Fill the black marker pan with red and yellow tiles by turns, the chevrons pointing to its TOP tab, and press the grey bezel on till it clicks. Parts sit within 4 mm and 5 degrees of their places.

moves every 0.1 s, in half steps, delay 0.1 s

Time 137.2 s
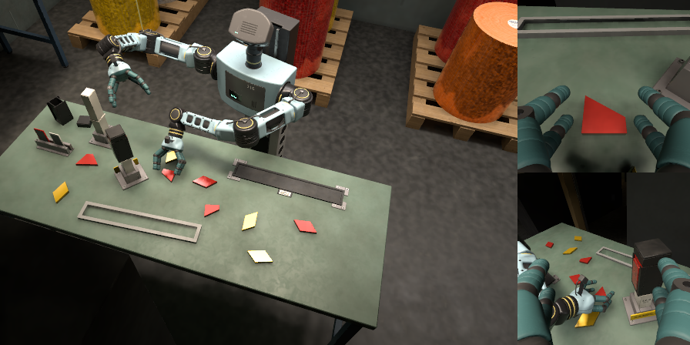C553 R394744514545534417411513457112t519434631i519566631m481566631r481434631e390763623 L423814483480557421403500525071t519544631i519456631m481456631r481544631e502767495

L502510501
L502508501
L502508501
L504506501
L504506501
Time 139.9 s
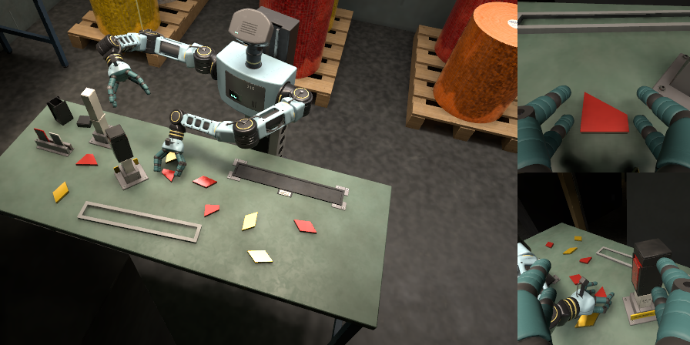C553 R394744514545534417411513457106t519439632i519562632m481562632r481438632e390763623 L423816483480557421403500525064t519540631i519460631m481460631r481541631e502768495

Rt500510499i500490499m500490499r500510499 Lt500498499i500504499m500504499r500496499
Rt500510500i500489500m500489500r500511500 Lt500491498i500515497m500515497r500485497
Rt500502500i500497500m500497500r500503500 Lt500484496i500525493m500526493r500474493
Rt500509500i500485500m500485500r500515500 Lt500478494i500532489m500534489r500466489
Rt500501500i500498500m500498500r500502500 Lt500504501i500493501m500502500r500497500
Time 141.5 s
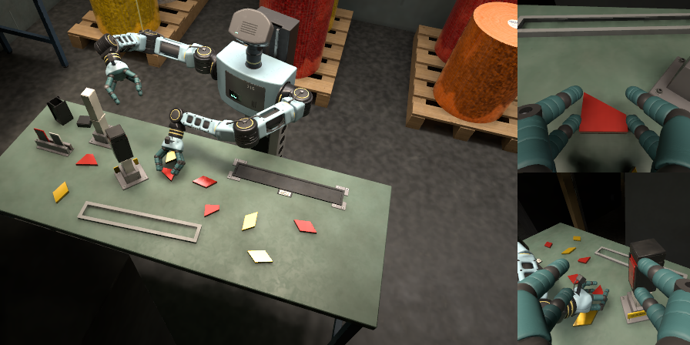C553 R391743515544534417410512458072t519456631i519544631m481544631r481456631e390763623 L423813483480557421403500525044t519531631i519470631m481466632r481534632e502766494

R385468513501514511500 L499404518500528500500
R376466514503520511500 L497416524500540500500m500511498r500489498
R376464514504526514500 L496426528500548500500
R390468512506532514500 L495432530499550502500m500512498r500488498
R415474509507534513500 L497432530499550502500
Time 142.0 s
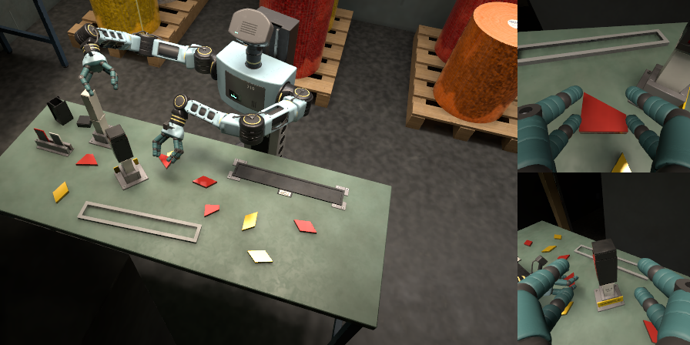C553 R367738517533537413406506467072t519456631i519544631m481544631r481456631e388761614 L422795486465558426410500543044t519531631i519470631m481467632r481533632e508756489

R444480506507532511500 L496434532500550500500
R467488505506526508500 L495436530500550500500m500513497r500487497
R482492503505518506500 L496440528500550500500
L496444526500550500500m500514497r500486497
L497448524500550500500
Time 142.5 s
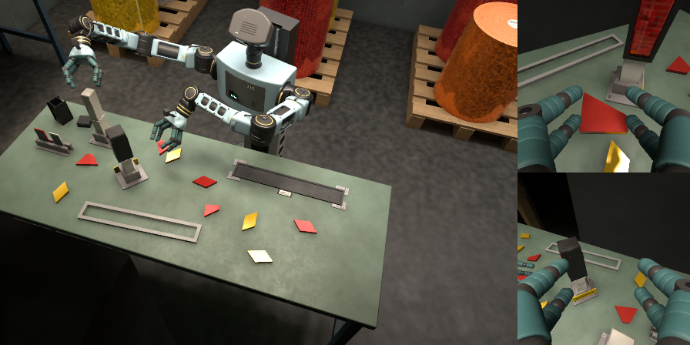C553 R354734519514543411401501485072t519456631i519544631m481544631r481456631e387759611 L420782493441557443430500572044t519531631i519470631m481467631r481533631e517750483

L498454520499550502500m500515497r500485497
L499460518501550503500
L500468513501550503500m500516497r500484497
L500476508500550500500
L501484504500546500500
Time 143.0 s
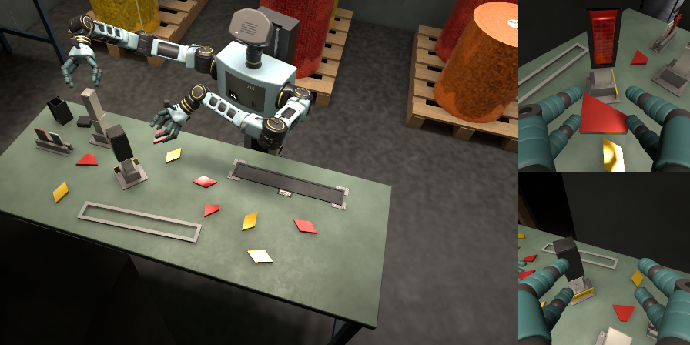C553 R354734519512543411401500487072t519456631i519544631m481544631r481456631e387759611 L418773498425557467459500591044t519531631i519470631m481467631r481533631e526750478

L501490503500540500500m500517496r500483496
L502494501501530503500
L502496501501522503500m500518496r500482496
hold
L504500501500506500500m500519496r500481496
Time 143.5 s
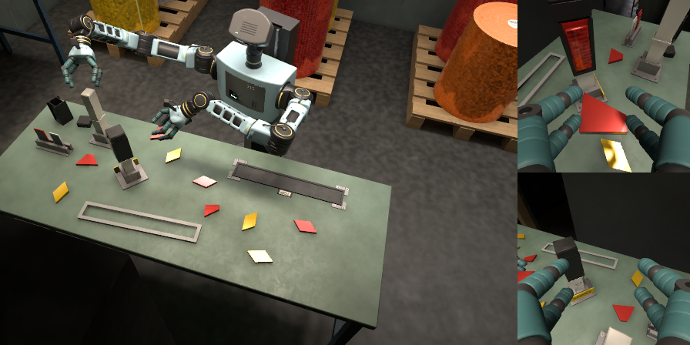C553 R354734519512543411401500487072t519456631i519544631m481544631r481456631e387759612 L418771499419557487484500599044t519531631i519470631m481467631r481533631e531753475

hold
Lr500480496
Lm500520496
hold
Lm500521495r500479495
hold
R506496500 Lm500522495r500478495
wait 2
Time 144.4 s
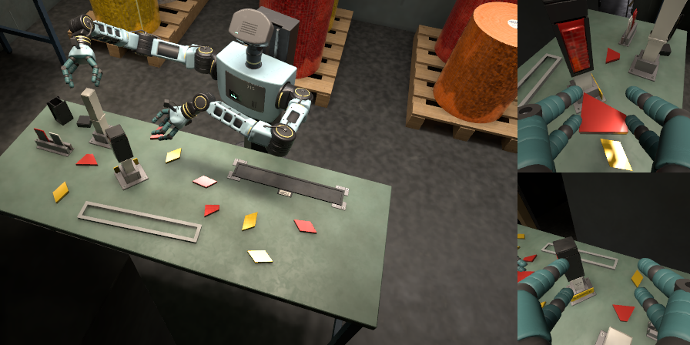C553 R354734519512543411401500487072t519456631i519544631m481544631r481456631e387759612 L418771499419557489487500599044t519531631i519470631m481467631r481533631e532753475

R504498501 Lm500523495r500477495
hold
Lr500476495
Lm500524494
B500502500
Lm500525494r500475494 B500504500
B500506500
B501506500
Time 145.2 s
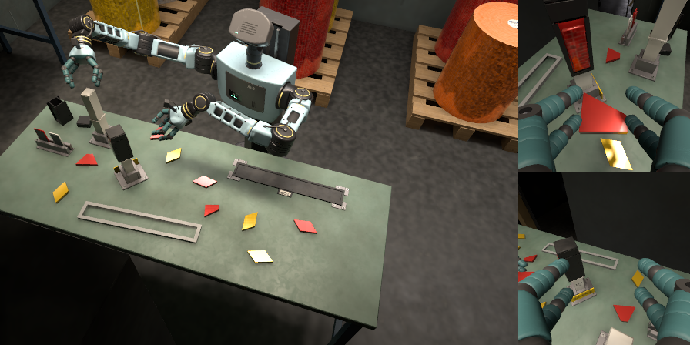C553 R354734518512543411401500487072t519456631i519544631m481544631r481456631e388759611 L418771499419557489487500599044t519531631i519470631m481467631r481533632e533753474

Lm500526493r500474493 B500504501
B499506506
Lm500527493 B498514515
B497524526
Lr500473492 B495533537
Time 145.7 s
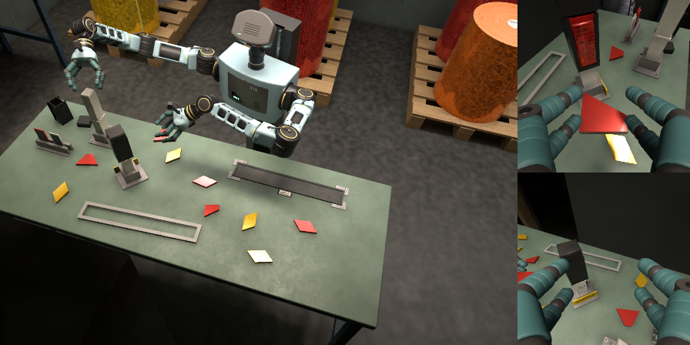C553 R358734514514543411401501485072t519456631i519544631m481544631r481456631e391759607 L423771496419557488485500599044t519531631i519470631m481467631r481533631e538753473

Lm500528493 B493542547
B491550556
Lr500472492 B490557563
Lm500529492 B489562569
B487566573
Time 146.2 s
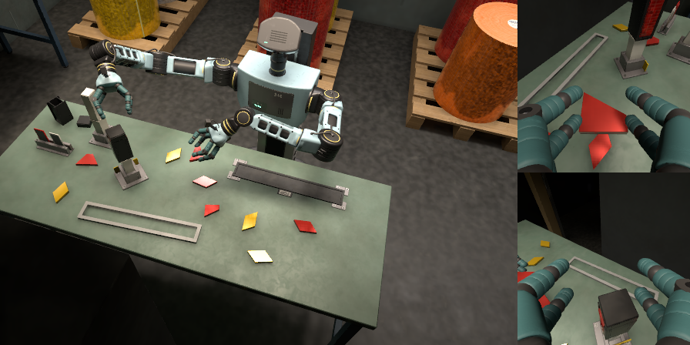C553 R395734479529543415405500468072t519456631i519544631m481544631r481456631e410759577 L462771472422557474468500595044t519531631i519470631m481467631r481532631e579753471

Lr500471491 B486569577
B486571579
Lm500530491 B487571579
B487569577
Lr500470490 B487566573
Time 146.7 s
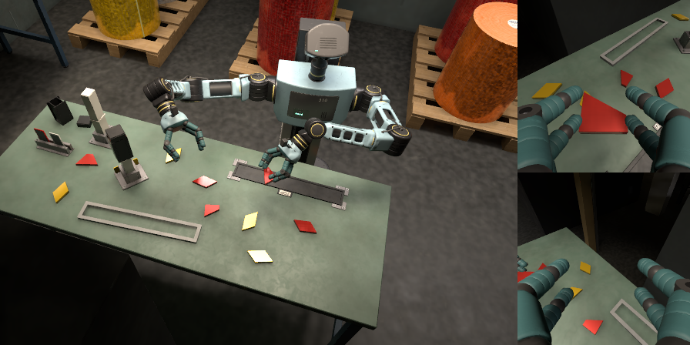C553 R464734440551543426418500443072t519456631i519544631m481544631r481456631e451759538 L529771451432557453443500582044t519531631i519470631m481467631r481532631e642753482

Lm500531490 B488562569
B490557563
Lr500469490 B491550556
Lm500532490 B493542547
B494534537
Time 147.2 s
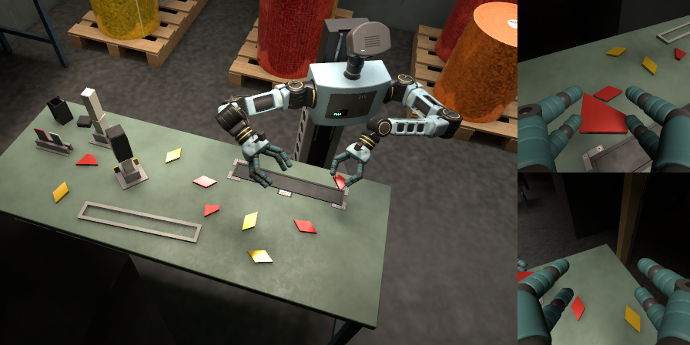C553 R530734422567543440434500425072t519456631i519544631m481544631r481456631e493759514 L591771449445557439425499566044t519531631i519470631m481467631r481532631e692753505

Lr500469489 B496525527
Lm500533489r500468489 B498515516
hold
hold
Lm500534488
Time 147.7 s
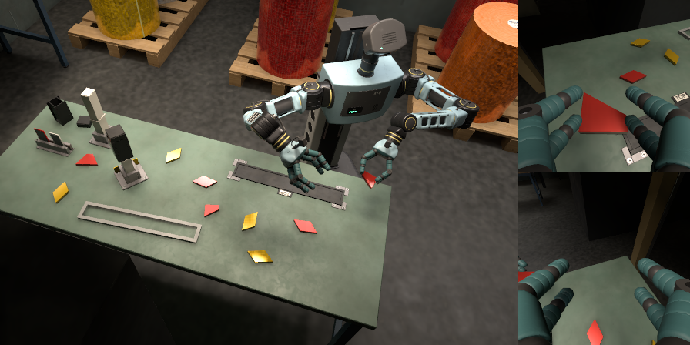C553 R555734420572543446440500420072t519456631i519544631m481544631r481456631e510759508 L613771452451557434420499560044t519531631i519470631m481467631r481532631e709753517

hold
Lr500467488
hold
Lm500535487
hold
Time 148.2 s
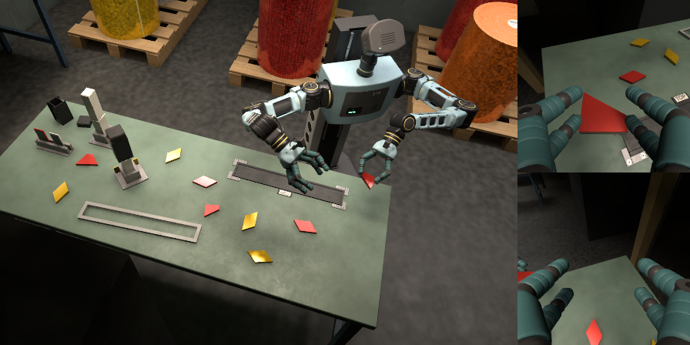C553 R554734419572543446440500420072t519456631i519544631m481544631r481456631e510759508 L612771452451557434420500560044t519531631i519470631m481467631r481532631e709753517

Lr500466487
Lm500536487
hold
Lr500465487
Lm500536486
R499502502 L501500503500502500500
R492518498500502500500 L498506506500508500500m500537486
R480538490499506502500 L494514506500514500500
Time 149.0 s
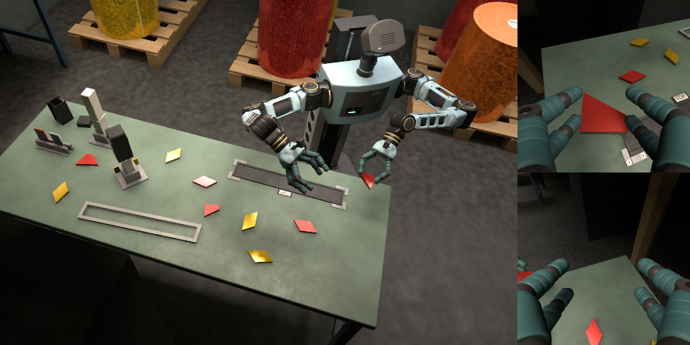C553 R553734419572543446440500420072t519456631i519544631m481544631r481456631e510759508 L612771452451557434420500560044t519531631i519470631m481468631r481532631e709753517

R469562480501510503500 L489524509500524500500r500464486
R456580472501512503500 L484532510498532499500
R449596468503514503500 L482538511500540500500
R444606466503516505500 L480542511500544500500r500463486
R440612463503516505500 L480544511500546500500m500538485
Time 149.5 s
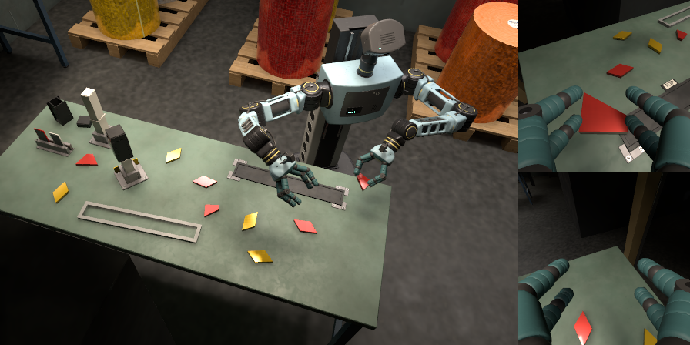C553 R545749414568545442435500424072t519456631i519544631m481544631r481456631e507762512 L609777453439557445433500574044t519531631i519470631m481468631r481532631e710758516

R438616462503518505500 L479544512500546500500
R438614462503518505500 L479544512500546500500
R438614462503518505500 L477544512499546502500
R440614463505518504500 L477544512499546502500
R440614463505518504500 L477546512499546502500r500462485
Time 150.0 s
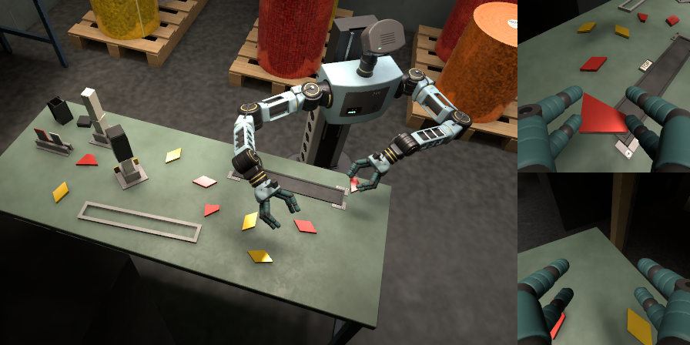C553 R533772405559548435426500432072t519456631i519544631m481544631r481456631e505766515 L604786456425558468460500592044t519531631i519470631m481468631r481532631e709767515

R440614463505518504500 L477544512500548500500m500539485
R440612463503518505500 L479546514500548500500
R444604466503516505500 L479544514500548500500
R453592471503514503500 L479546514500546500500
R463570478501512503500 L477544512498546499500r500461485
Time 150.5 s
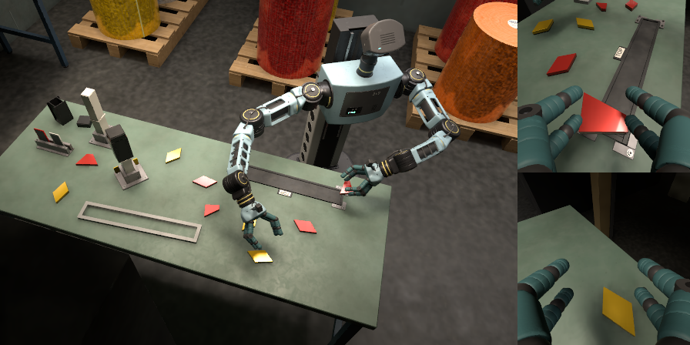C553 R520795397551551430419500441072t519456631i519544631m481544631r481456631e507771512 L599796458418558494493500600044t519531631i519470631m481468631r481532631e701777513

R474550483501510503500 L477544512498544499500
R486528491 L479540512499542502500
L483534514500536500500m500540484
L486526510500528500500
L491518508500520500500
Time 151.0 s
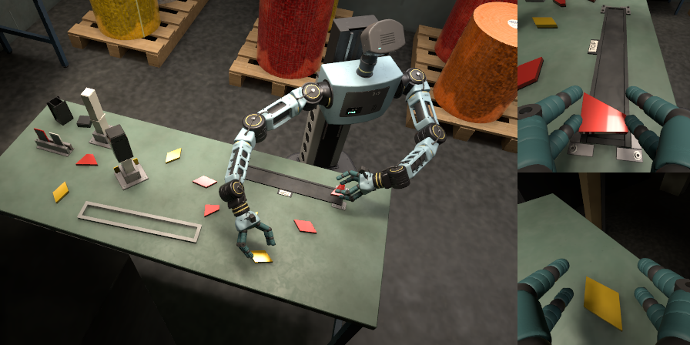C553 R516804394547552428416500445072t519456631i519544631m481544631r481456631e510774508 L595804461420557518522500598044t519531631i519470631m481468631r481532631e688781510

Lr500460484
L499504504
hold
hold
hold
R505508504500498500500 L505510506498500499500
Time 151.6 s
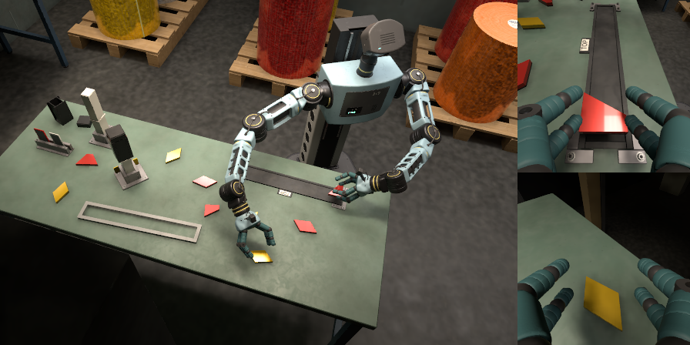C553 R516804394547552428416500445072t519456631i519544631m481544631r481456631e510774508 L594806461421557524528500596044t519531631i519470631m481468631r481532631e683781510

R508520502 L509522511
R511534504500496500500 L509532511
R512542502500496500500 L508534509
R510544503500496500500e510508486 L505530504
R508542502e510510486 L503522503
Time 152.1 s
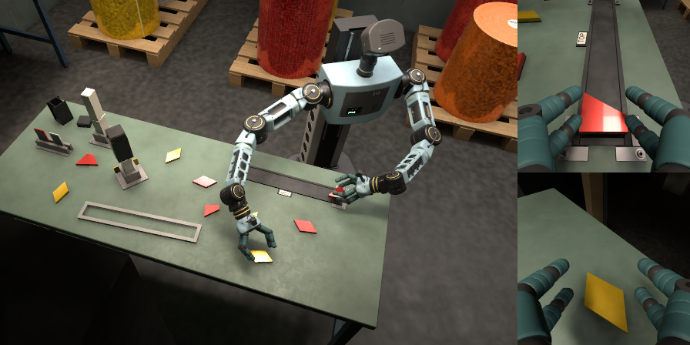C553 R517810394548552429417500444072t519456631i519544631m481544631r481456631e510775508 L595811463421557523528500596044t519531631i519470631m481468631r481532631e685784511

R503532503 L501516503
R503524503 L501512503
R501514504
hold
hold
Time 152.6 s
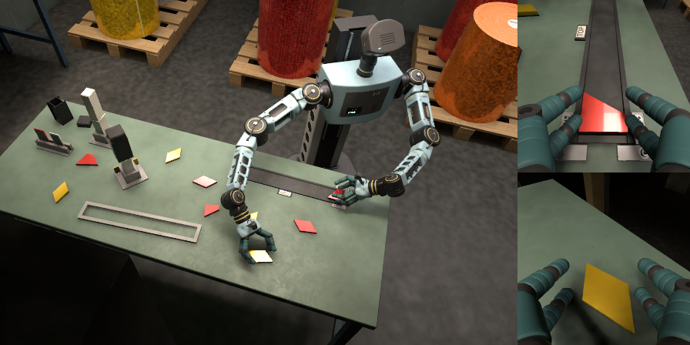C553 R518816394549552430418500443072t519456631i519544631m481544631r481456631e511777506 L595814462422557523529500596044t519531631i519470631m481468631r481532631e684785511

hold
Rt500505499i500493500m500493500r500507500 Lt500507500i500493500m500535487r500465487
Rt500511499i500487500m500487500r500513500 Lt500518500i500481500m500523494r500477494
Rt500512500 Lt500521500i500478500m500517498r500484498
Rt500503500i500495500m500495500r500505500 Lt500516500m500513499r500488499
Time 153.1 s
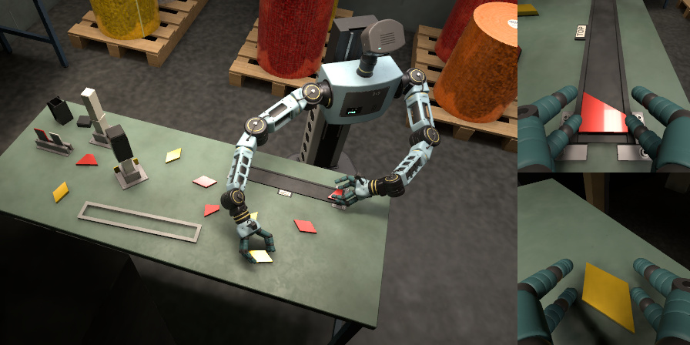C553 R518816394549552430418500443058t519462631i519537631m481537631r481463631e511777506 L595814462422558523529500596064t519541631i519461631m481467631r481532631e684785511

Rt500509499i500486498m500486498r500514498 Lm500510501r500491501
Rt500515497i500476494m500474494r500526494 Lm500506501r500495501
Rt500521494i500469489m500466489r500534489 Lm500503501r500499501
Rt500513497i500480493m500470491r500530491 Lm500499500r500503501
Rt500490503i500516504m500497500r500502500 Lm500496500r500507500
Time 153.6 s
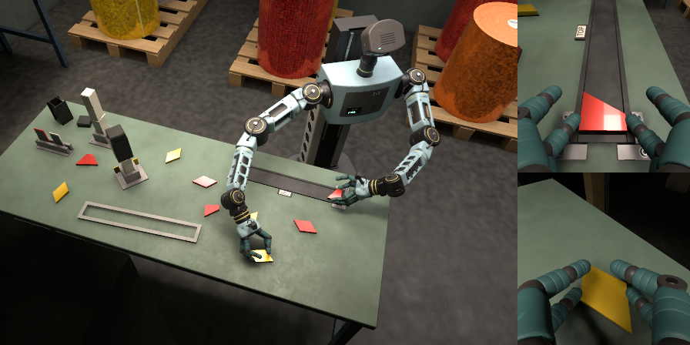C553 R518816394549552430418500443006t519484626i519507623m481533631r481468631e511777506 L595814462422558523528500596089t519553631i519448631m481466633r481534633e684785511

Rr500503500 Lm500492500r500510500
Lm500489499r500514499
Rt500495501m500495500r500505500 Lm500486498r500514498
Rr500506500 Lm500488498r500511498
Rm500494500
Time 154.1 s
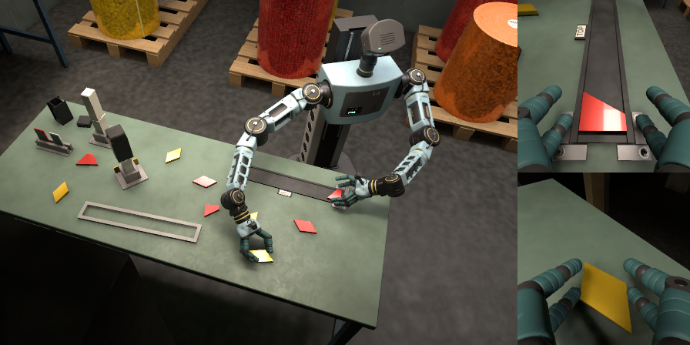C553 R518816394549552430418500443043t519469631i519529631m481534631r481466631e511777506 L595815462422558523529500596089t519553631i519448631m481454632r481548632e684785511

R503494503m500493499r500507499 L501496503m500495499
R503478503m500492499r500508499 L501480503
R503456503 L503460503
R510428509500496500500m500491499r500509499 L508432507
R522410517500492500500 L520414510
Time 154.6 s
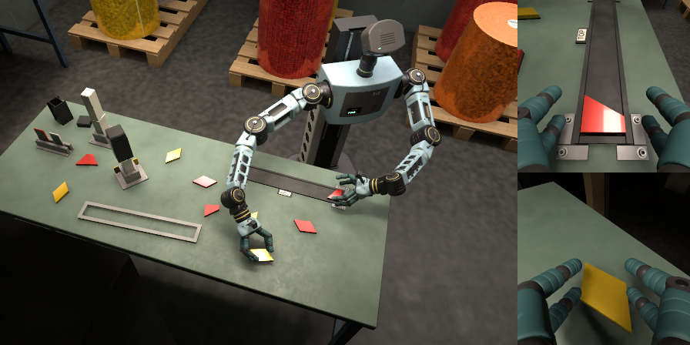C553 R518812394549552430418500443044t519469631i519530631m481534632r481466632e511776507 L595811462422558523528500596089t519553631i519448631m481447631r481553631e685784511

R548412536500482500500m500490499r500510499 L545408516500498500500
R575424555500470500500m500490498r500510498 L574410525
R596438569498462499500m500489498r500511498 L595418531500496500500
R606446577498458499500 L608424536
R609450580500456500500m500488498 L612430537502496501500e596480530
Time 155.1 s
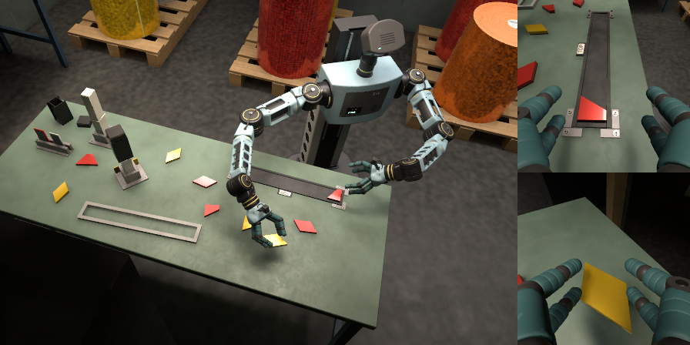C553 R530797403559552438428500431044t519469631i519530631m481533631r481467631e507771512 L607794466421558521526501596089t519553631i519447631m481447631r481553631e696779511

R609452580500456500500r500512498 L612432537
R609452580500456500500m500487498 L612432537502496501500
R609452580501456498500r500513498 L615430535502496501500
R611456580501454498500m500486497r500513497 L614430537500494500500
R611462580501454498500r500514497 L615432535500492500500
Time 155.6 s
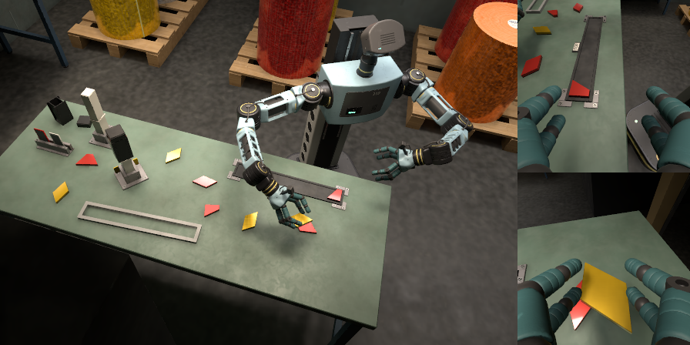C553 R552788419574552458451499413045t519469631i519530631m481533631r481467631e504769518 L629780473420558518523500597089t519553631i519447631m481447631r481553631e715775519

R613470581501454498500m500485497 L614432537500490500500
R614480584500454500500m500485497r500515497 L612432537502486501500
R616490584500454500500m500484497e511500478 L604436534502482501500e563476559
R616500584500452500500r500516497 L591444530502478501500
R615512582501452498500 L572458524502480501500
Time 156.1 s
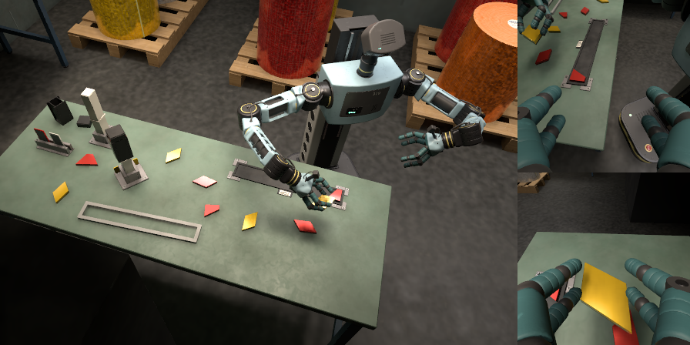C553 R575783435583553482479499402045t519469631i519530631m481533631r481467631e504768517 L651766479419557510513501599089t519553631i519447631m481447631r481553631e730771530

R613522581501454498500m500483497r500517497 L551470518500482500500
R613534581503456499500 L530482511
R611538580501456498500m500482496 L513490506500494500500
R610542578500456500500r500518496 L505496504
R610542578500456500500m500481496
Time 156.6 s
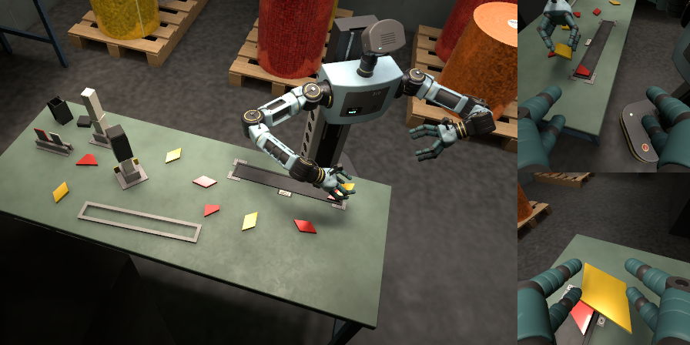C553 R598789452585552509510500401045t519469631i519530631m481533631r481467631e508771510 L659761481418557502503501600089t519553631i519447631m481447631r481553631e736769538

R610542578500456500500r500519496e549524444
R607542579501458498500e553524445
R601540573501460498500m500480496r500520496 L499500502
R590536568500464500500
R571528553500472500500m500479495
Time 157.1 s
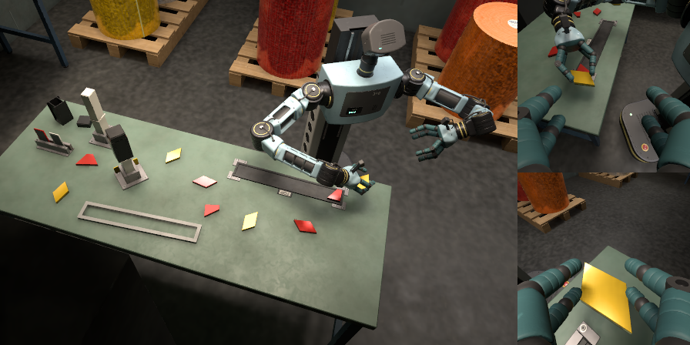C553 R619797467579552533539500408045t519469631i519530631m481533631r481467631e517776500 L660761481418557502503500600089t519553631i519447631m481447631r481553631e736769538

R553520539500480500500r500521495
R532512525500488500500
Rm500478495r500522495
hold
Rr500523495
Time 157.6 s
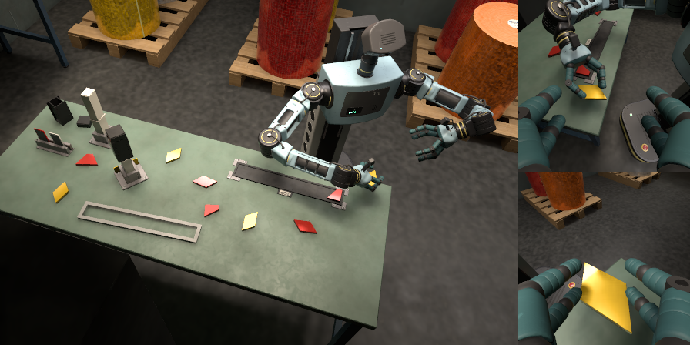C553 R628801473574552543550500413045t519469631i519530631m481533631r481467631e525779494 L660762481418557502503500600089t519553631i519447631m481447631r481553631e736769538

Rm500477495
Rm500477494
Rm500476494r500524494
hold
R497498501
R496498501m500475494r500525494
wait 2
R499500502m500474493r500526493
hold
Rr500527493
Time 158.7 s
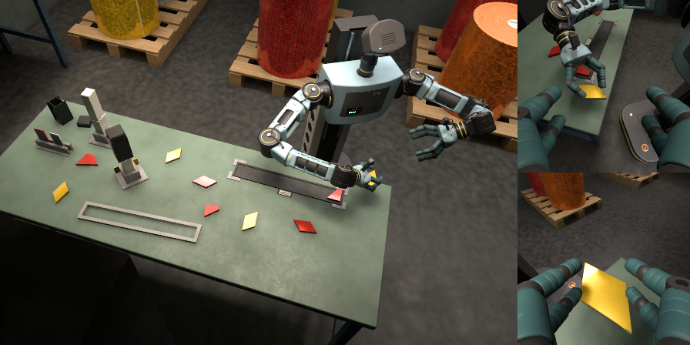C553 R628801473574552543550500413045t519469631i519530631m481533631r481467631e525779494 L660762481418557502503500600089t519553631i519447631m481447631r481553631e736769538

R499496502m500473493 L499496502
R499486502e503486499 L499486502e499486497
R499470502r500528493e503470499 L499472502e499472497
R499454502m500472492r500528492e503452499 L499456502e500454500
R499442502e503442499 L499442502e499442497
R499428502m500471492e503436497 L499428502e497434495
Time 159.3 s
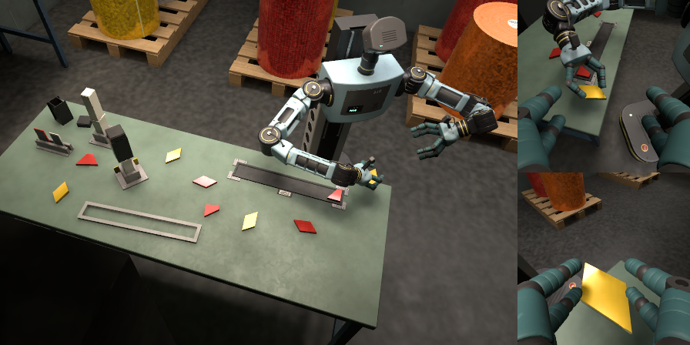C553 R628797473574552543550500413045t519469631i519530631m481533631r481468631e525775494 L660758481418557502503500600089t519553631i519447631m481447631r481553631e736765538

R499428502r500529492e503438497 L499426502e497434495
R499432502e503442497 L499432502e497440495
R501442503m500470491r500529491e503446499 L499444502e499446497
R501442503r500530491e503446499 L499444502e499446497
R501444503e503444499 L499444502e500444500
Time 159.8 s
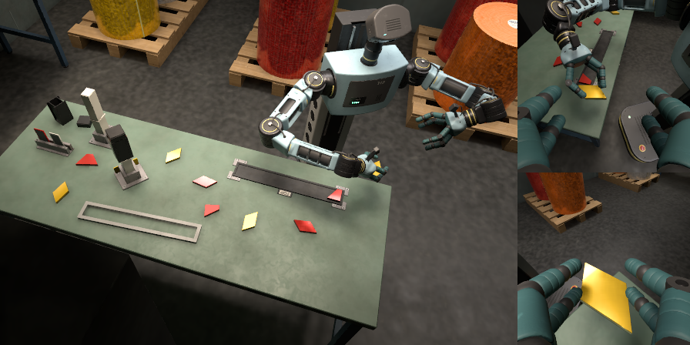C553 R628784473574552543550500413045t519469631i519530631m481533631r481468631e525763494 L660744481418557502503500600089t519553631i519447631m481447631r481553631e736753538

R499442502m500469491e503442499 L499442502e498444499
R499442502e503442499 L499440504e498442499
R499440502r500531491e503440499 L499440504e499442497
R499442502m500468490r500531490e503440499 L499442502e500440500
R499448502e502442501 L499450502e501444503
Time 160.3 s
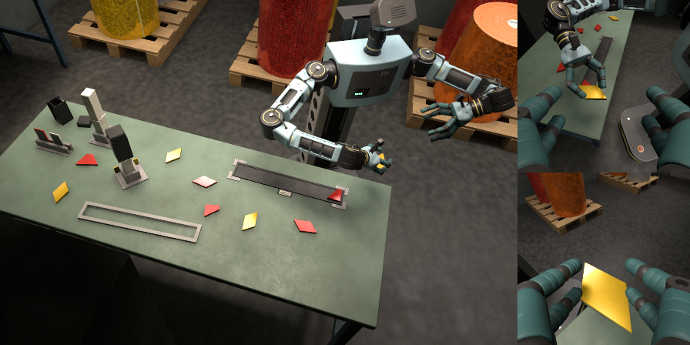C553 R628773473574552543550500413045t519469631i519530631m481532631r481468631e525751494 L659733481418557502503500600089t519553631i519447631m481447631r481553631e736741538

R499462502r500532490e502458501 L499462502e504456501
Rm500467490e503474499
hold
Rr500533489
Rm500467489
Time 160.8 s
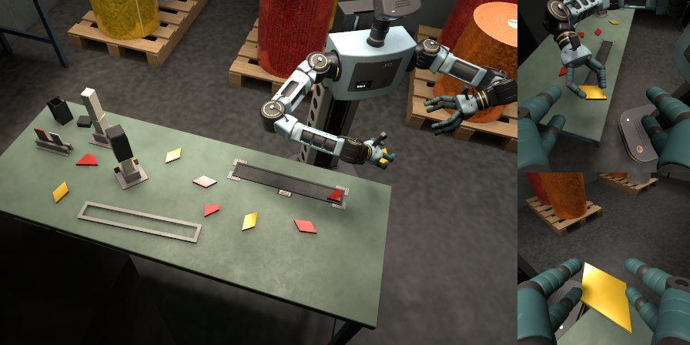C553 R628766473574552543550500413045t519469631i519530631m481532631r481468631e525743494 L659726481418557502503500600089t519553631i519447631m481447631r481553631e736733538

Rm500466489
hold
Rr500534489
B502499500
Rm500465488r500534488 B505497500
Rr500535488 B507496500
B504497499
